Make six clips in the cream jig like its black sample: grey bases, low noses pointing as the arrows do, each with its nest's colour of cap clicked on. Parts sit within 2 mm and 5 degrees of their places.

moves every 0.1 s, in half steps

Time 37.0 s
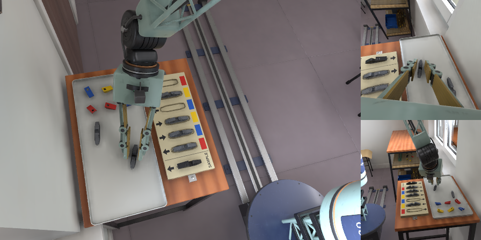C566 R491686305494579438400500509028e554523324

R500526500
R500524500
R500516500
R500508500
hold
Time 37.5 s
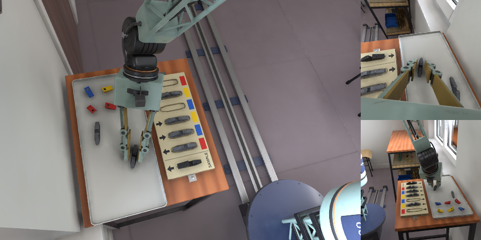C566 R491691305494578438400500509028e552526325

hold
R500498500502500502472
hold
R500500500500500500500
hold
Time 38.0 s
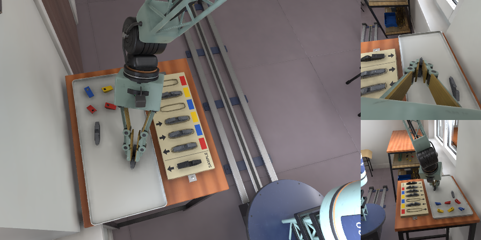C566 R491691306494579439400500509011e553526325

hold
hold
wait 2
R500484500
R502468502500502500500
R511454513500512500500
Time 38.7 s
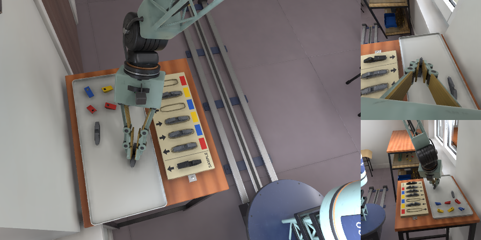C566 R491687306493579439401500510010e554523324

R524454531500524500500
R545466562498548500500
R563482587498570500500
R569492591498574500500
R564498583500566498500
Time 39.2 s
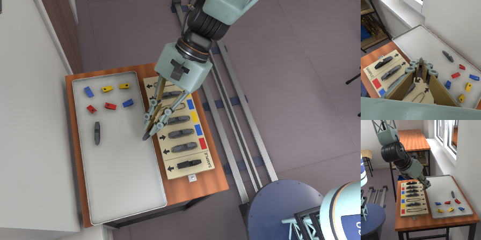C566 R505680325461577450421499561010e573507336

R556502573502560496500
R550504568502556496500
R547506562502554496500
R543510558502550496500
R539512550502544498500
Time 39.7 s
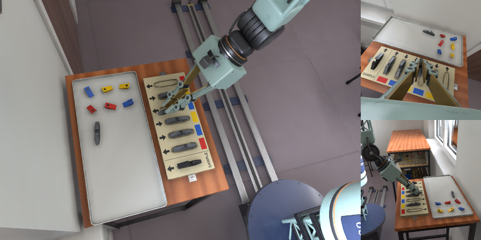C566 R519681343443578475461501592010e586501344

R528518543502538498500
R515518523502522498500
R504512508
hold
hold
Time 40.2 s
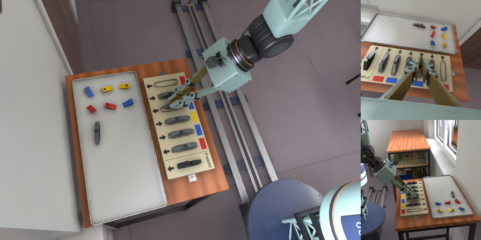C566 R522685347441579484474500597010e587502346

R498500498500500500500
R498500498
R498502500
R498506500
R498512500
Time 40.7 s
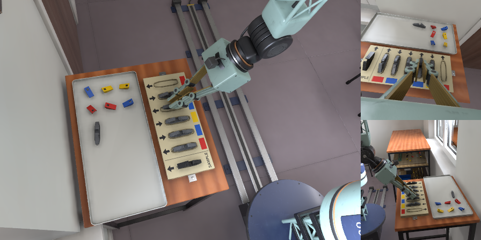C566 R522685347441579484474500597010e586502346

R498514500
R500514500
R500510500
R500506500500500500518
hold
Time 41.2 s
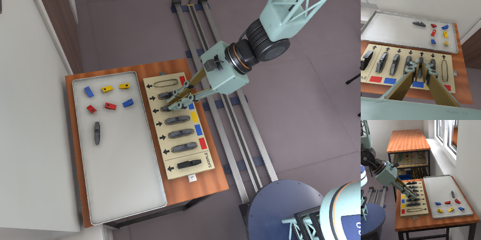C566 R521688347440579484474500597014e585505347

hold
hold
hold
hold
R500490500
R498480498
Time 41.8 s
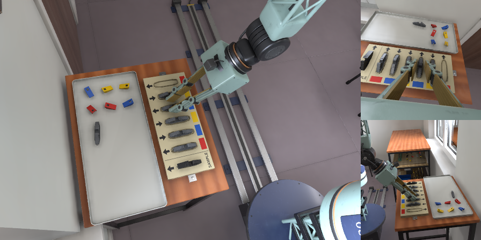C566 R521687347440579484474500597029e585504347

R490472495500492498500
R478472491502484496500
R459480486502474496500
R447490481502464496500
R441498481502460494500
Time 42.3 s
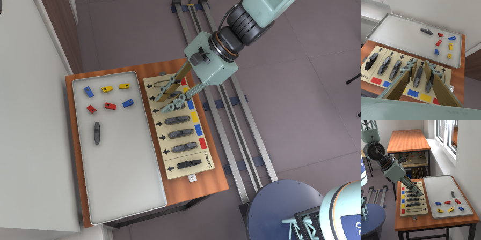C566 R512682344449581473453500588029e584500342

R441498477504458494500
R437498477504458496500
R435500475504456496500
R428500472506450498500
R418502466506444498500
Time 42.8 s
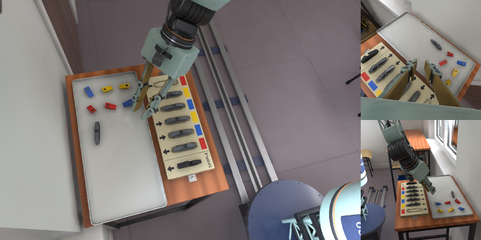C566 R493681337469585458420500559029e572508335

R410502463508440498500
R402502459510436497500
R402504457510436499500
R404508457510438501500
R420512462508448504500
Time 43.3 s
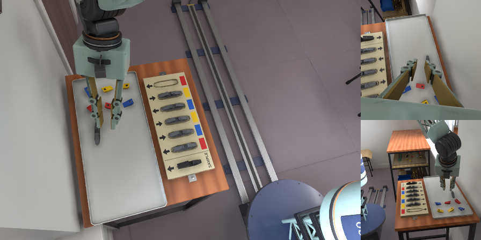C566 R467682326500590456400502503029e550529323

R440516471506460504500
R465516484504478504500
R484512491500492504500
R498506498
hold
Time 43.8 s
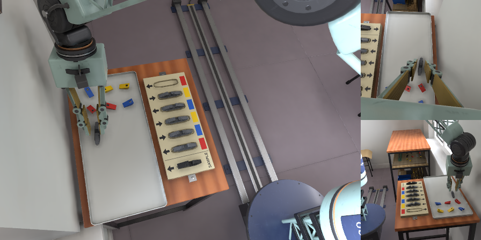C566 R461685323506591458401501488029e542539317

hold
hold
R500508500500502502500
R500516498
R500524498
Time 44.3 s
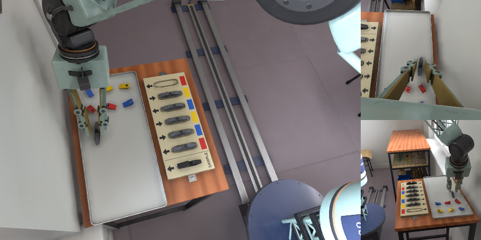C566 R461687323505591458401500489029e542539318

R500526500
R500520500
R500512500
hold
hold
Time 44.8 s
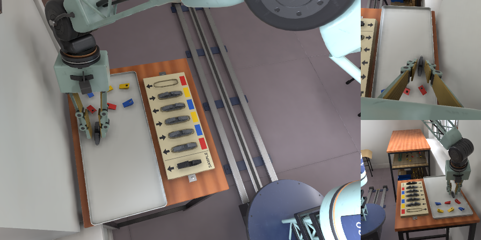C566 R461691323505591458401500489029e541542318

hold
R500500500500500502472
R500500500
R500498500500500500500
hold
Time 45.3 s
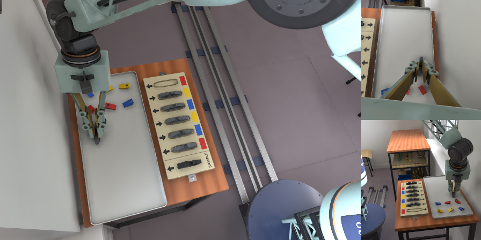C566 R461691323504591458401499489011e542542318

hold
hold
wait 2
R500484500
R502466502500502500500
R513454511500508500500
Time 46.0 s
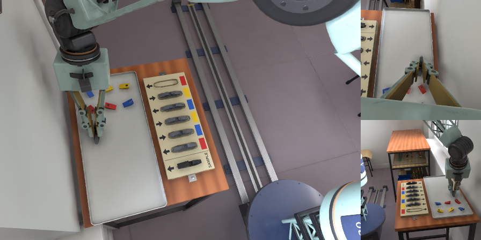C566 R461687323504591458401499490010e543539318

R527456527500520500500
R557468551498542498500
R582482574498560498500
R599492589498572500500
R607496593500578498500
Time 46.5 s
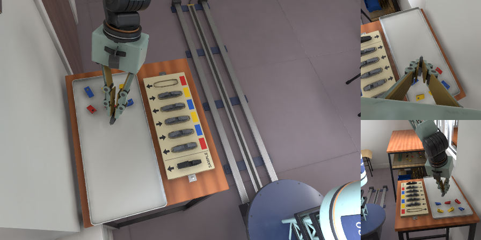C566 R478680338484590460406499534010e559518329

R609498593500580496500
R605500591502578496500
R601502589502576496500
R596508583502572494500
R580514568500560494500
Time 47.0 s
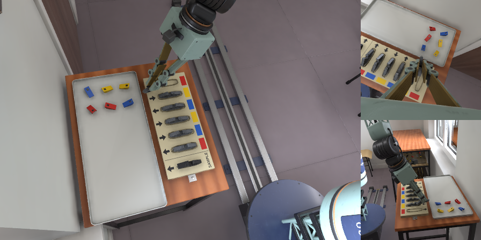C566 R504681361462590477448499585010e582502341

R557518549502544496500
R529518527502524496500
R509514510502510496500
R498508500
hold
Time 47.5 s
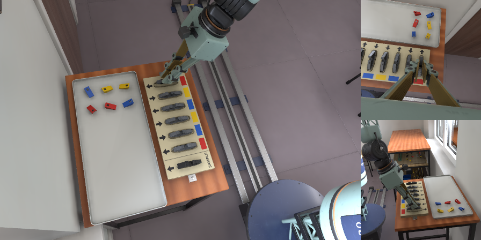C566 R515685370459591489475501597010e586501344

hold
hold
hold
hold
R498506500
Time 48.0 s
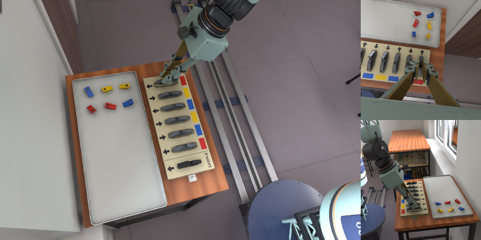C566 R515685370459591489475500597010e585501344

R498512500
R498516500
R500514500
R500510500
R500506500500500500517
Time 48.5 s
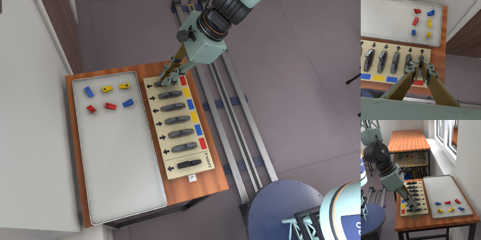C566 R514688370459591489475500597010e584504345

hold
hold
hold
hold
hold
hold
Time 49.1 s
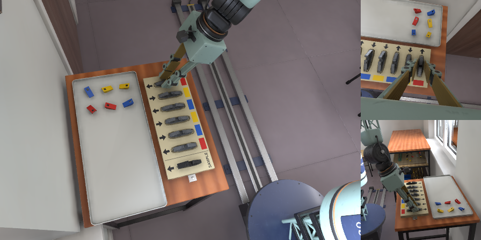C566 R514688370459591489475500597028e584504345

hold
hold
hold
R500490500
R498478500
R486470497500496506500
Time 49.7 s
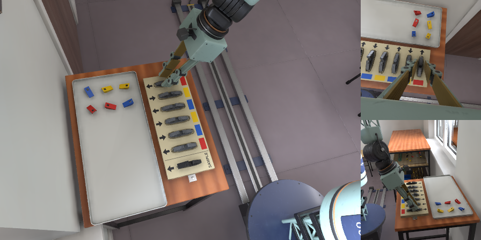C566 R514685370459590489474500597028e585502345

R468472494497492512500
R435480489493486520500
R405490487490480531500
R387498486484478537500
R383502486482476541500
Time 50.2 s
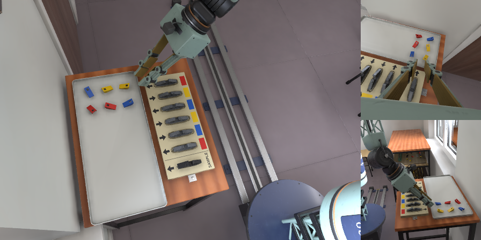C566 R495681367445580476461501592028e581510348

R381506484480476543500
R383510484480478541500
R405516489482482535500
R431518492485488527500
R464516496491496518500
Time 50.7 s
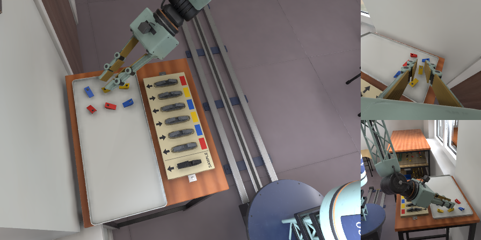C566 R467685363433557452443501582028e571537358

R486512499495500512500
R498504500
hold
hold
hold
